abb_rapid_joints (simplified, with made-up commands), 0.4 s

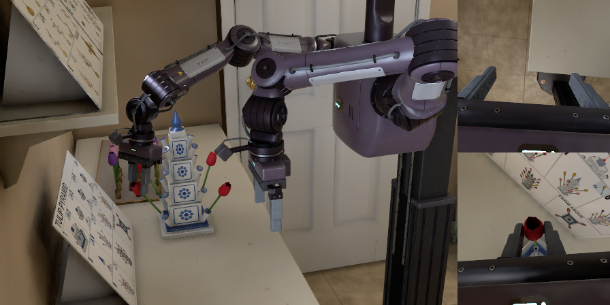R joints 106 -3 -131 42 -55 39 -79, 692 -39 202, 17 14 -98, 71 -70 2, 30. L joints -25 130 29 109 -74 33 133, 445 336 297, 0 0 -100, 0 -100 0, 110. Torso joints 770. Base. Camera 703 1285 852, -18 -90 -40, -98 21 -5
T_ROB_R: MoveAbsJ [105.5,-2.7,-131.4,42.4,-55.1,38.6,-78.7], v10, fine, tool0;
T_ROB_R: g_MoveTo 29.5;
T_ROB_L: MoveAbsJ [-24.7,130.2,28.7,109.4,-74.2,32.7,132.9], v10, fine, tool0;
T_ROB_L: g_MoveTo 110.0;
Set_torso [769.8];
Set_base [0.0,0.0,0.0];

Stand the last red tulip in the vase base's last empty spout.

T_ROB_R: MoveAbsJ [105.7,2.3,-128.4,50.2,-54.1,32.5,-77.5], v80, fine, tool0;
T_ROB_R: g_MoveTo 26.5;
T_ROB_L: MoveAbsJ [-24.8,130.2,28.8,109.5,-74.2,32.7,132.9], v10, fine, tool0;
